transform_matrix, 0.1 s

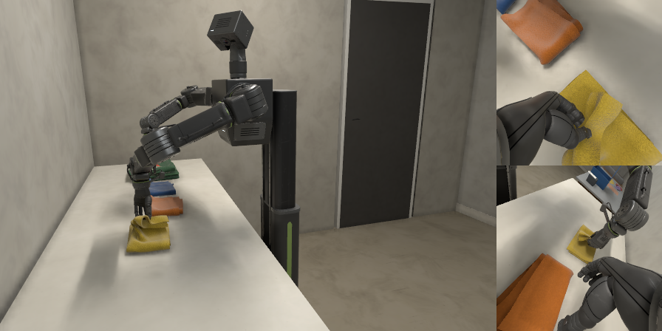R 375 -287 1001, -5 -24 -97, 17 96 -24, 70, tips 12 -2 104, 18 81 105, 3 80 105, -11 81 102, -23 81 89. L 417 6 876, -1 68 -73, -1 73 68, 4, tips 16 -30 104, 18 -49 106, 7 -46 105, -10 -42 100, -23 -42 92. Base. Camera 391 1268 1372, -27 -93 -24, -96 28 -2
right matrix: -0.984 0.170 -0.047 0.375 0.176 0.955 -0.237 -0.287 0.004 -0.241 -0.970 1.001; gripper: 0.070; thumb: 0.012 -0.002 0.104; index: 0.018 0.081 0.105; middle: 0.003 0.080 0.105; ring: -0.011 0.081 0.102; little: -0.023 0.081 0.089
left matrix: -1.000 -0.006 -0.007 0.417 -0.009 0.735 0.678 0.006 0.001 0.678 -0.735 0.876; gripper: 0.004; thumb: 0.016 -0.030 0.104; index: 0.018 -0.049 0.106; middle: 0.007 -0.046 0.105; ring: -0.010 -0.042 0.100; little: -0.023 -0.042 0.092
base: 0.000 0.000 0.000

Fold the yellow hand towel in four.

right matrix: -0.984 0.170 -0.047 0.376 0.177 0.955 -0.237 -0.287 0.004 -0.242 -0.970 1.001; index: 0.018 0.080 0.105
left matrix: -1.000 -0.003 0.003 0.417 0.000 0.667 0.745 -0.002 -0.004 0.745 -0.667 0.859; gripper: 0.000; thumb: 0.019 -0.069 0.080; index: 0.016 -0.025 0.094; middle: 0.004 -0.035 0.099; ring: -0.010 -0.041 0.100
